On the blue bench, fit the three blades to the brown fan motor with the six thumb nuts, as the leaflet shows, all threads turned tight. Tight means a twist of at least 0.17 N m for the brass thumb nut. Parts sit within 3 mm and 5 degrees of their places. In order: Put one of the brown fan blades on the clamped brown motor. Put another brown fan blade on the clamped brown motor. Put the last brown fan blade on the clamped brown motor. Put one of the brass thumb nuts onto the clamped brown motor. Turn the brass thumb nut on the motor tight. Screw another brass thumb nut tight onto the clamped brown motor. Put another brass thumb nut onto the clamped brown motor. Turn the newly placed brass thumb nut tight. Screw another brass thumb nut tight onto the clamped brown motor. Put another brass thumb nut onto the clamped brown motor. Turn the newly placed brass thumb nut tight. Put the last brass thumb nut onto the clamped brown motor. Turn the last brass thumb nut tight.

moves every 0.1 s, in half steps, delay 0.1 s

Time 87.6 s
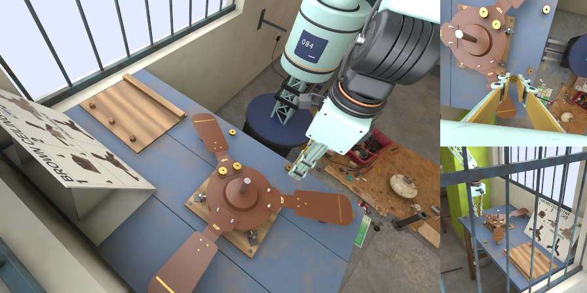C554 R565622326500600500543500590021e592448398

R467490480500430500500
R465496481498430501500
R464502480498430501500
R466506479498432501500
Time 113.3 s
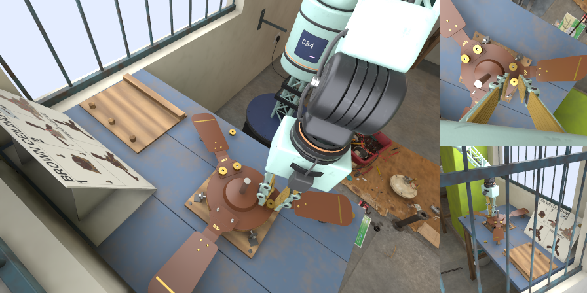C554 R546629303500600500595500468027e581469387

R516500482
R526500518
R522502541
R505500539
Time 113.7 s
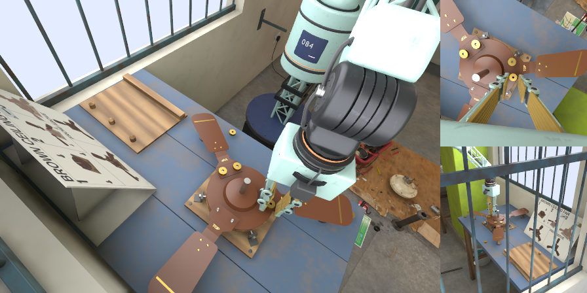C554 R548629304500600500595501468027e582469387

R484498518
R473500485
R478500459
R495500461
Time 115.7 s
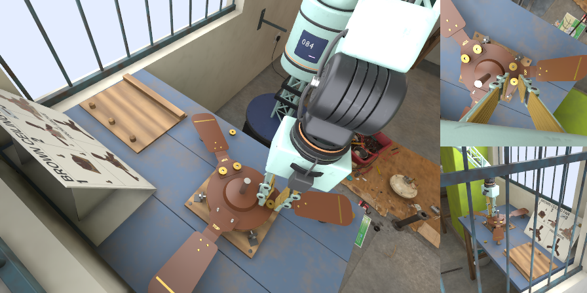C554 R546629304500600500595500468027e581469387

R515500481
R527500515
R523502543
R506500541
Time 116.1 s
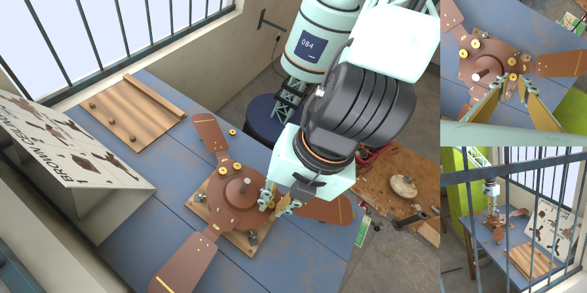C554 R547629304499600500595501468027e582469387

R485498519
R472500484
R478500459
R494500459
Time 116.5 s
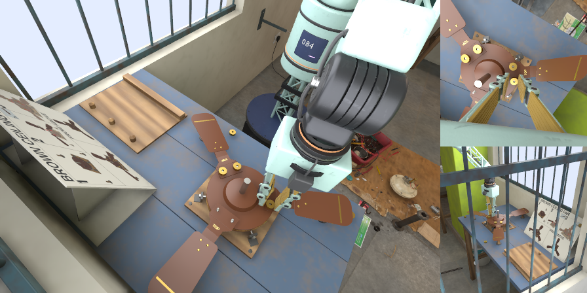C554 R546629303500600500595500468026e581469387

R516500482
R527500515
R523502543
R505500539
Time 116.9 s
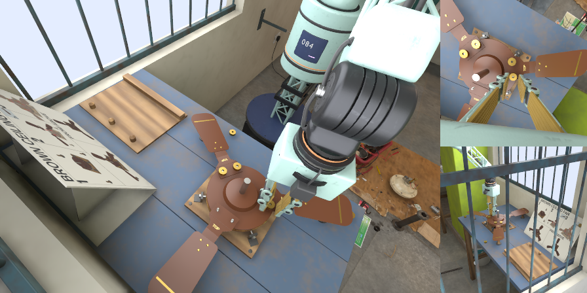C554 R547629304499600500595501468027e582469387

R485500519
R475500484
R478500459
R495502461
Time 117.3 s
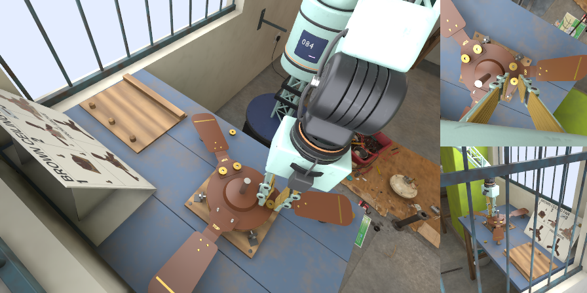C554 R547629305500600499595500468027e582467388

R515502481
R527500515
R522500541
R506500541
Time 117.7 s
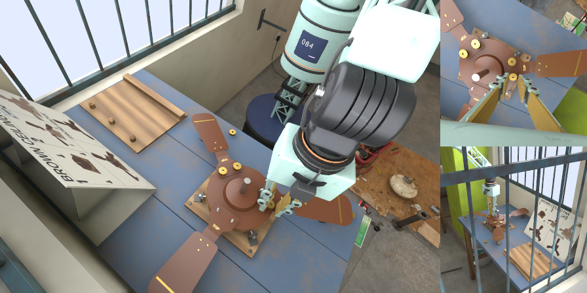C554 R548629304500600500595500468027e582469387

R485500519
R472500484
R478500459
R494500459
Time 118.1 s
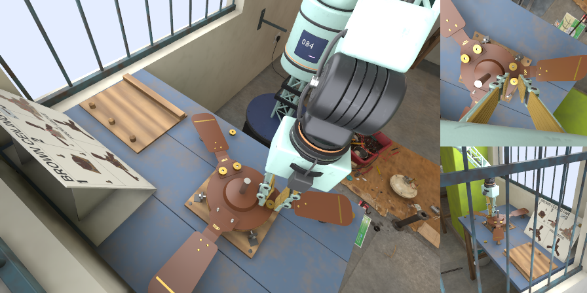C554 R547629305501600500595499468027e581467388

R515500481
R528500516
R523502543
R506500541
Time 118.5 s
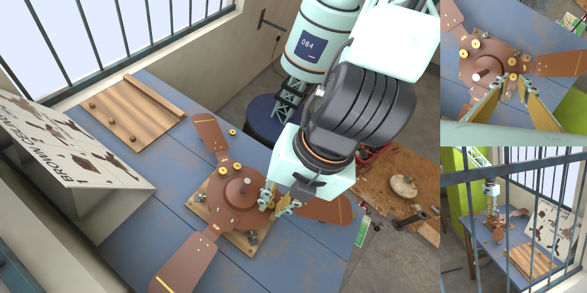C554 R548629304499600500595501468027e582469387

R484500518
R473500485
R478500459
R495500461
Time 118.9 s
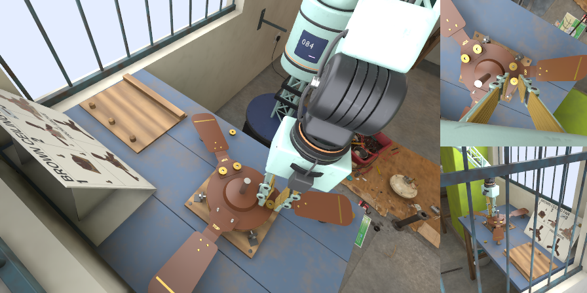C554 R546629304501600500595500468026e581469387

R513500477
R515502506
R504500525
R500500523499500498474
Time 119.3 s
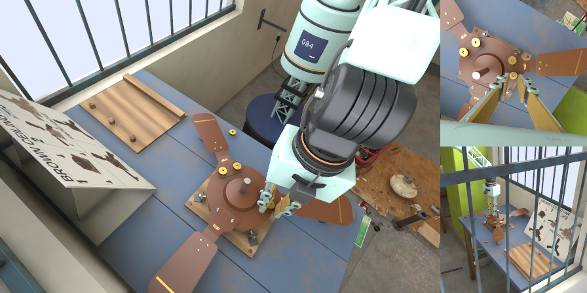C554 R547630304499600500595501468026e582469387

hold
hold
hold
R500500500
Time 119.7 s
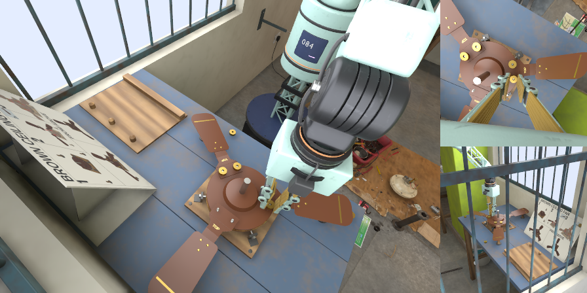C554 R547629305500600500595500468021e582468388

hold
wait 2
R500500500500526500500
R500500500500552500500
R500500500500556500500
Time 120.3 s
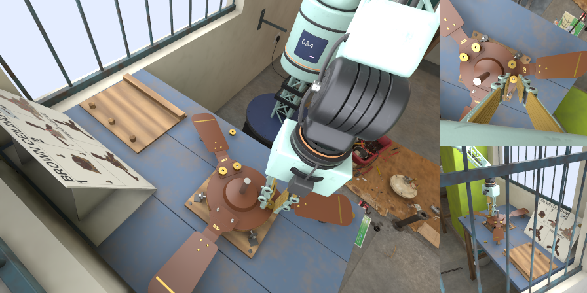C554 R547629305500600500590500456021e582468388

R500500500500546500500
R500500500500528500500
hold
hold
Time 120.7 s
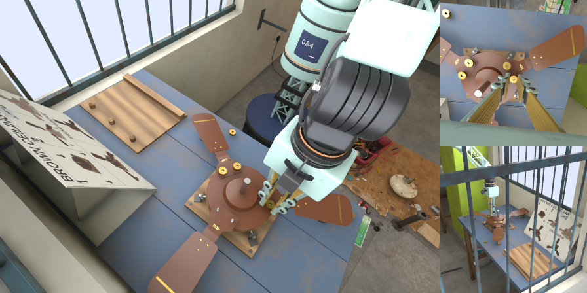C554 R547629305500600500576500435021e582468388

R500500500500504500510
R500500500500504500507
hold
hold
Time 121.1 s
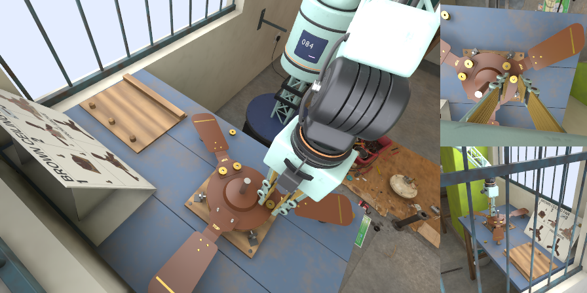C554 R547629305500600500575500434031e582468388

hold
hold
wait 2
R500486500500496500500
R504472499500490500500
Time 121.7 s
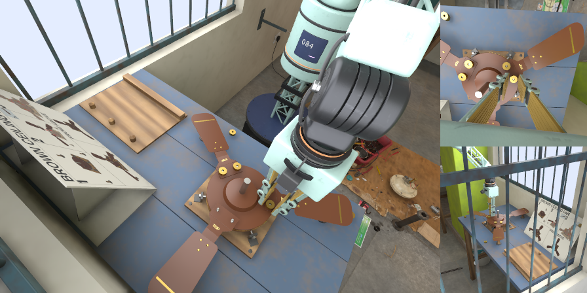C554 R547629305500600500575500433028e582467388

R523460500500478500500
R544460501500466500500
R568466503501450502500
R581474503501438502508
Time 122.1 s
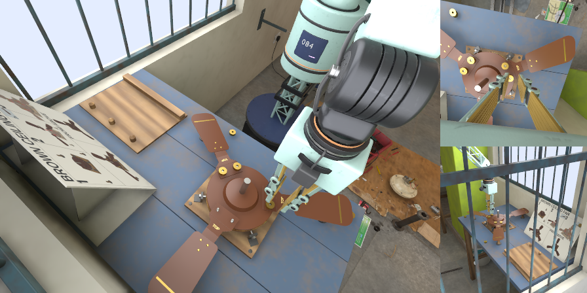C554 R552622305500600499584499446028e585462390

R588484500503432500500
R587484501502430499500
R588490502502430499500
R588490502502430499500
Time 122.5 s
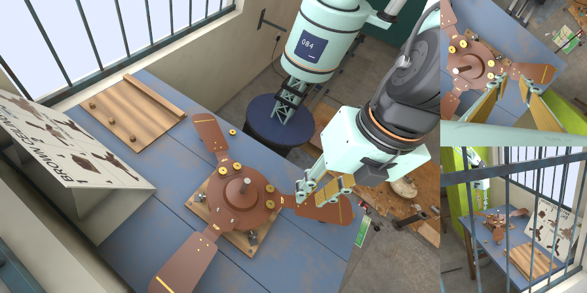C554 R572617305499600499600501499036e600454390

R588494500502430499500
R590498501503430498500
R588502502502430499500
R587508501500430497500
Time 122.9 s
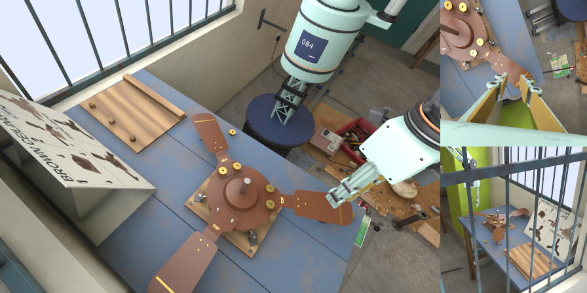C554 R591616305499600500587501550036e611451390

R584520501500432497500
R577534501502432499500
R562554502502436499500
R543568500500444497500
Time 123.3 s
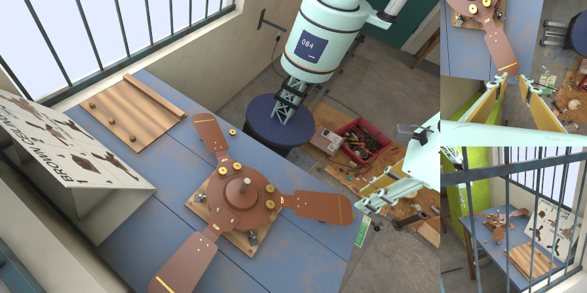C554 R607621306499600500555501583036e619452388

R520572500500458497500
R506566501499472498500
R500546500499486498500
R500528500
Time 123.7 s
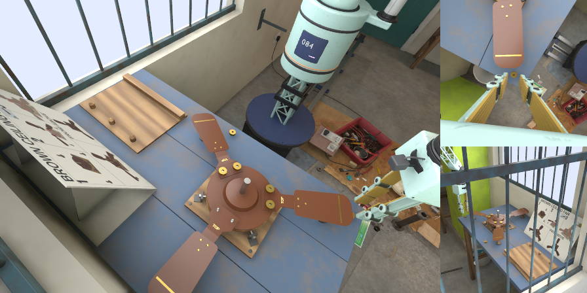C554 R613636306499600501523500597036e622462381

R500512500
hold
hold
hold
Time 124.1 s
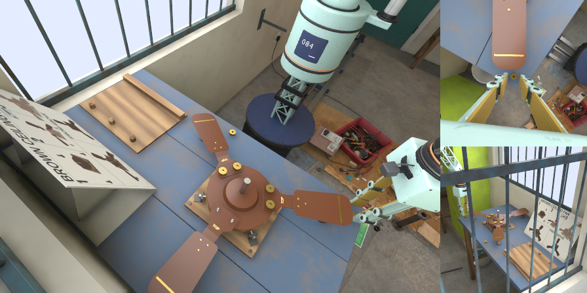C554 R613639306500600500523500597036e621463380

hold
R498512501
R498522501
R497530500
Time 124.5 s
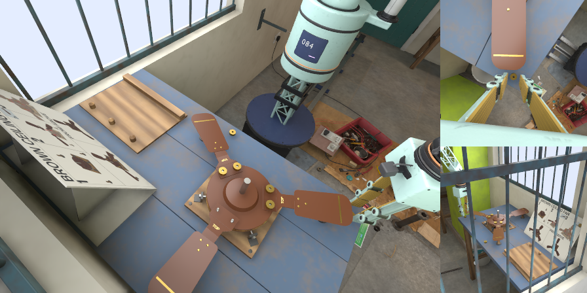C554 R613640306500600500523500597036e621463380

R499528498
R500522500
R500516500
hold
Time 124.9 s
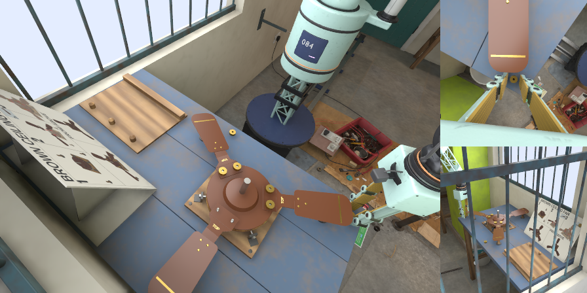C554 R612646306500600500523500597036e621468378

R500502500
R501500502499500498464
hold
R500500500500500500500
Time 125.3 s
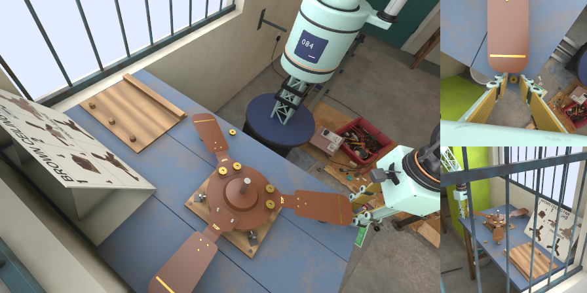C554 R612646306500600500523500597034e620468377

hold
hold
hold
hold
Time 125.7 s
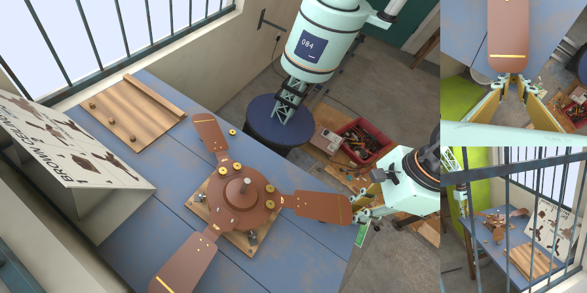C554 R612646306500600500523500597021e621468377

hold
R500486500
R500466500
R500434500
R496414501
R480402498
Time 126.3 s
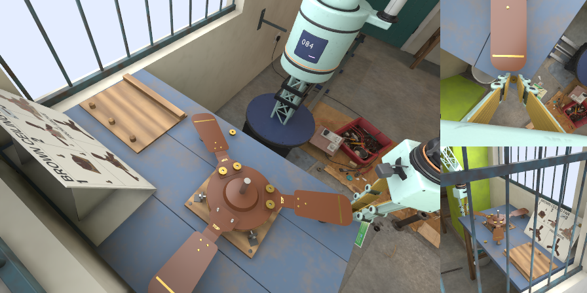C554 R612637306500600499523501597021e621459383

R459406494503498500500
R429424490504490499500
R402444488502482499500
R382470485502478499500
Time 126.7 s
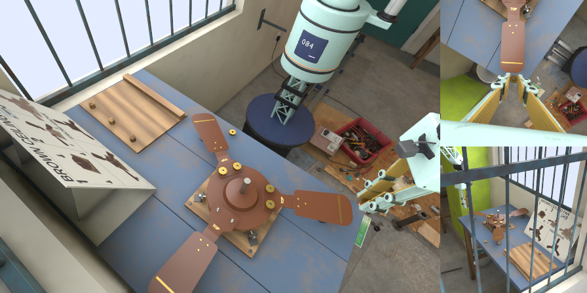C554 R602618305500600500518500598021e614451389

R374486484500476500500
R370504482500474503500
R368512484500474503500
R370516482498474504500
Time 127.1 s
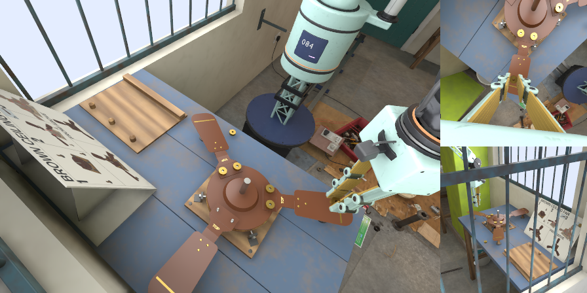C554 R579615302501600501502499600021e601456389

R371518484497474502500
R371518484497480502500
R372520485498486504500
R379520485
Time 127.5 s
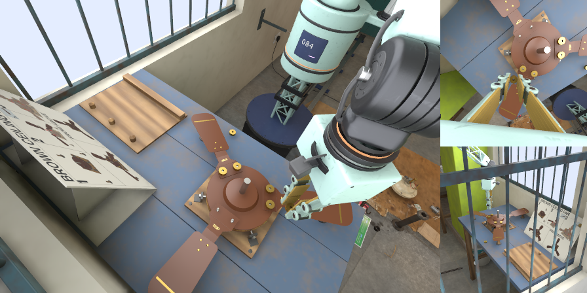C554 R551619298502600501484499599021e585466387

R391522486
R410520489
R431520490
R459520494
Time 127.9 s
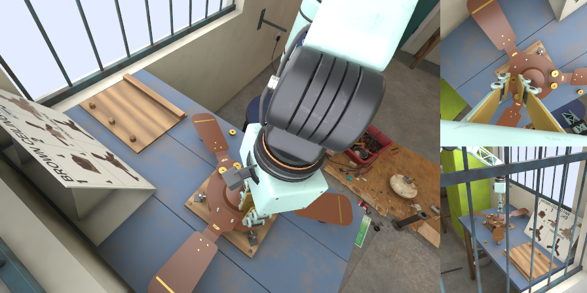C554 R528622295502600501481499598021e572479386

R483520498
R494512499
hold
hold
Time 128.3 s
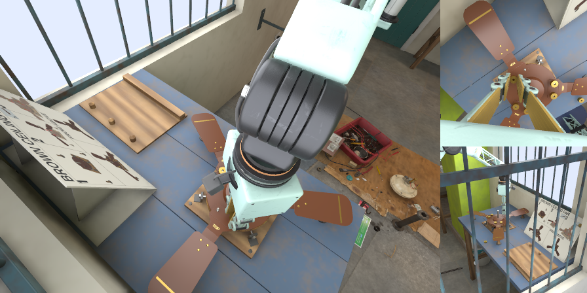C554 R523626294500600500481500598021e569483385

hold
hold
R502504499
R502510499
R500514500
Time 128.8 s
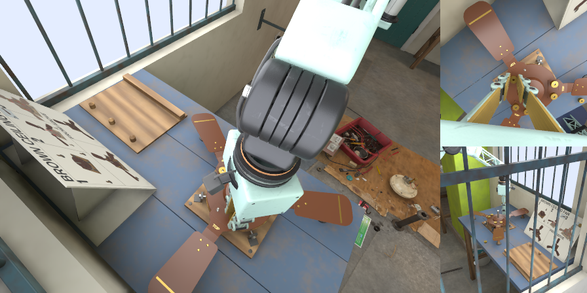C554 R523626294500600500481500598021e569483385

R500512500
R500510500
R500510500
hold
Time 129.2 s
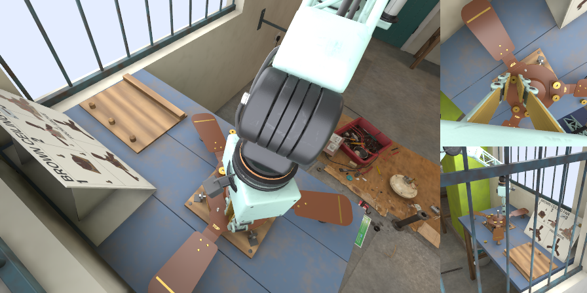C554 R523629294500600500481500598021e569485385

hold
hold
hold
R500502500498514501500
R500502500500532500500
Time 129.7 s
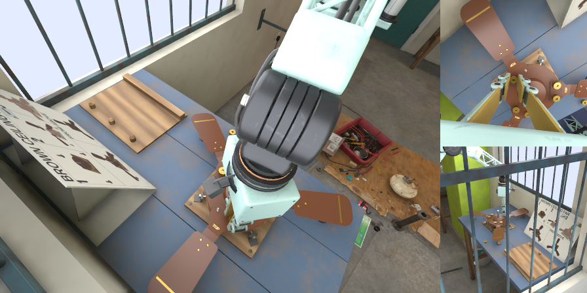C554 R523629294500600500481500598021e569485385

R500502500500556500500
R500502500499572498500
R500502500499580498500
R500502500500580500500
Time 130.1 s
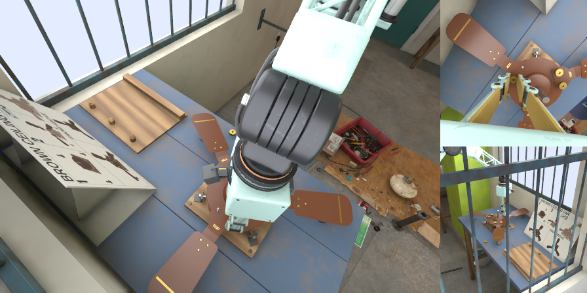C554 R523629294500600500519500598021e569484385

R500502500500580500500
R500502500500580500500
R500502500500580500500
R500502500500580500500
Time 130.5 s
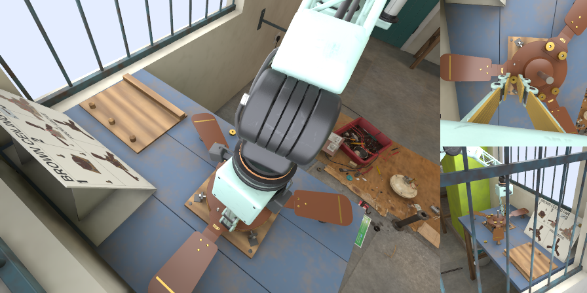C554 R523629294500600500572500570021e569484385

R500500500499580498500
R500500500499580498500
R500500500500580500500
R500500500502576499500
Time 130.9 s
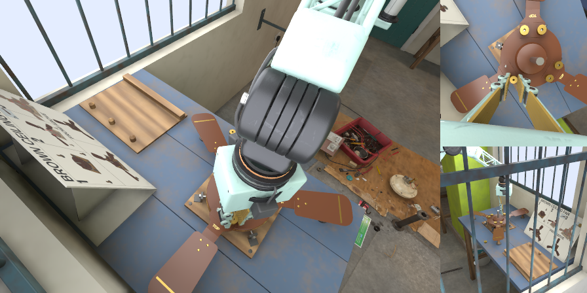C554 R523629294500600499600500509021e569484385

R500500500500560500500
R500500500500542500510
R500500500500522500505
R500500500500508500500
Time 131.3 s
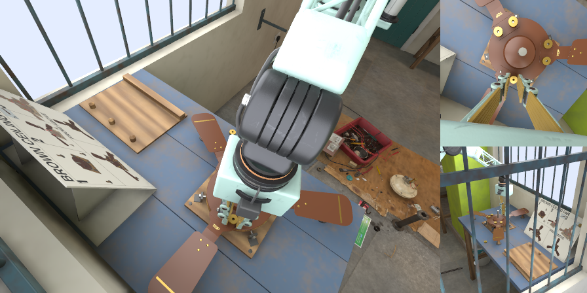C554 R523629294500600500595500469028e569484385

hold
hold
hold
R501500502
R511500511
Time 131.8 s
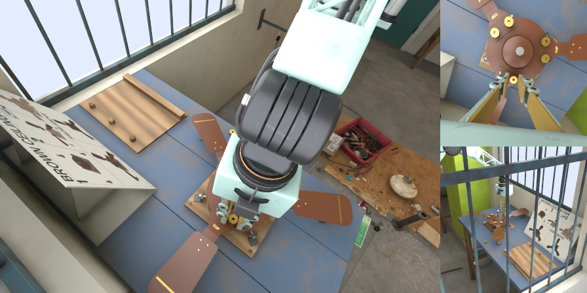C554 R523629294500600500595500467027e569484385

R518500519
R502500519
R485500514
R483500508
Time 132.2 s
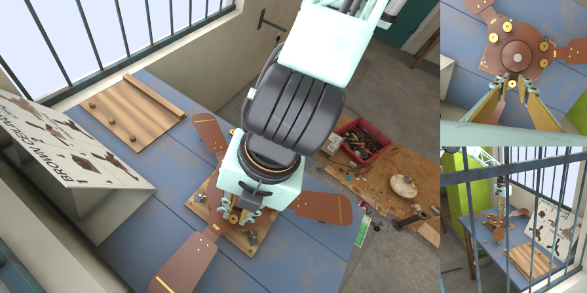C554 R524629297499600500595501467027e570481386

hold
hold
hold
R483500475
